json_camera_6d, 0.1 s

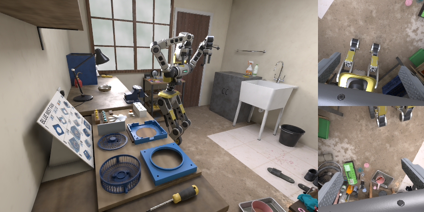R 239 -381 1340, -3 93 36, 59 -27 76, 110. L 460 -420 1457, -3 93 36, -59 27 -76, 110. Base. Camera 514, 3 -93 -36
{"right": {"position": [0.239, -0.381, 1.340], "rotation": [-0.809, -0.237, 0.538, 0.587, -0.275, 0.762], "gripper": 0.110}, "left": {"position": [0.460, -0.420, 1.457], "rotation": [0.809, 0.236, -0.538, -0.586, 0.274, -0.762], "gripper": 0.110}, "base": [0.000, 0.000, 0.000]}

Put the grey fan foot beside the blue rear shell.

{"right": {"position": [0.239, -0.382, 1.340], "rotation": [-0.809, -0.235, 0.538, 0.587, -0.276, 0.761], "gripper": 0.110}, "left": {"position": [0.459, -0.420, 1.456], "rotation": [0.809, 0.235, -0.538, -0.587, 0.276, -0.762], "gripper": 0.110}, "base": [0.003, 0.000, -0.009]}
